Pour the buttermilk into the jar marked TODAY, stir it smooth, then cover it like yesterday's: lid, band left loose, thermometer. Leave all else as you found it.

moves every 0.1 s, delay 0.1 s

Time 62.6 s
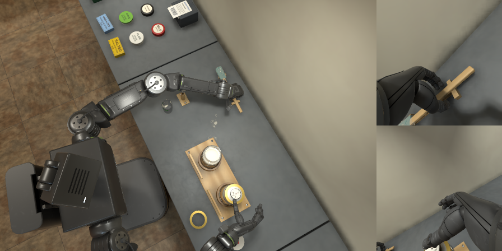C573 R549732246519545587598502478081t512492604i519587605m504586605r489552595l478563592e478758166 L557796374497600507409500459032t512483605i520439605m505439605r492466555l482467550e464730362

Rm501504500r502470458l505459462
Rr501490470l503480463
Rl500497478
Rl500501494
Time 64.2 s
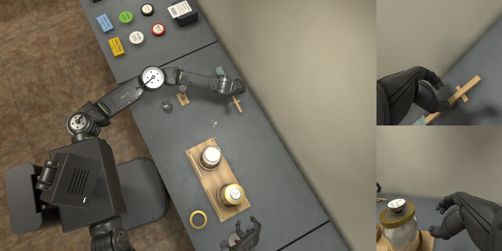C573 R550758227494582557593484533044t513512604i520569605m505568605r491534555l482533550e471751156 L557783374497600507409500459032t512483605i520439605m505439605r492466555l482467550e463723364

R499536475478478490500 L498499500
R499536475478478490500
R498535475477478490500
R498536475477478491500
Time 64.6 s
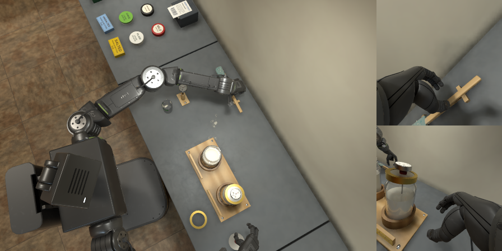C573 R550771217493595532579486560047t513510604i519569605m505569605r491534556l482533550e471750156 L557783374497600507409500459032t512483605i520439605m505439605r492466555l482467550e462723364

R497535475477479491500
R497534477479480491500
R496530480481482492500
R497523484486486494500
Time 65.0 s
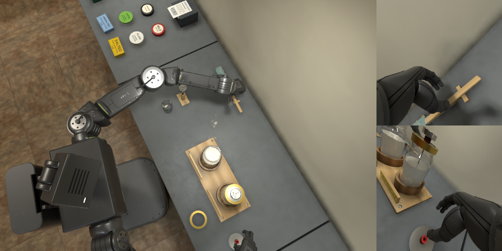C573 R550782209497600509563495577047t513510604i519569605m505569605r491534556l482533550e471750156 L557783374497600507409500459032t512483605i520439605m505439605r492466555l482467550e462723364

R497516489490490496500
hold
hold
hold
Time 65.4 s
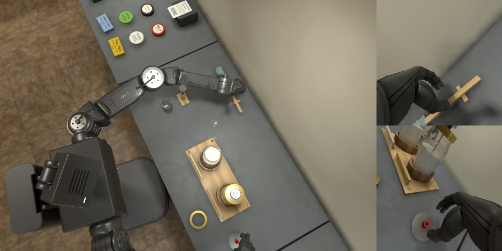C573 R549786206500600500556500583047t513510604i519569605m505569605r491534556l482533550e471750156 L557783374497600507409500459032t512483605i520439605m505439605r492466555l482467550e462723364

hold
R499506501499500500500t500505500i500497500m500497500
R499513501t500506500i500495500m500495500
R498523501
